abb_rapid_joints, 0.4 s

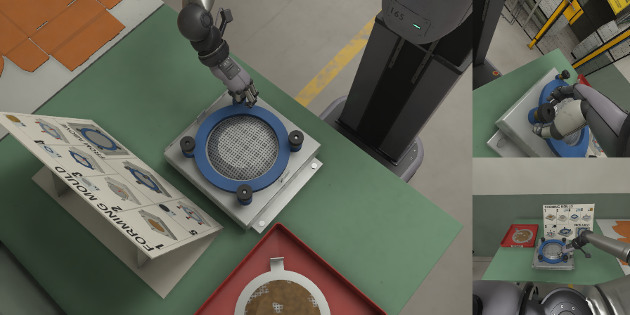R joints 107 78 54 112 -56 -55 -75, 385 -205 92, 0 0 -100, -1 100 0, 46, tips 13 10 104, 20 68 105, 5 68 105, -9 34 55. Torso joints 806. Base. Camera 768 176 991, -27 -29 -92, -68 74 -3
MoveAbsJ [107.0,77.9,54.2,111.7,-55.8,-55.4,-74.9], vmax, fine, tool0;
g_MoveTo 45.9;
Set_thumb [12.6,9.9,104.2];
Set_index [20.2,68.5,104.9];
Set_middle [5.4,68.3,105.1];
Set_ring [-8.6,33.7,55.1];
Set_torso [805.7];
Set_base [0.0,0.0,0.0];

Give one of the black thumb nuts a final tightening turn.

MoveAbsJ [104.6,68.1,55.9,103.0,-49.5,-69.6,-98.4], vmax, fine, tool0;
g_MoveTo 12.0;
Set_thumb [13.1,25.1,103.4];
Set_index [20.3,56.2,104.9];
Set_middle [5.4,56.5,104.1];
Set_ring [-8.6,33.6,54.8];
Set_base [-0.1,0.0,0.0];
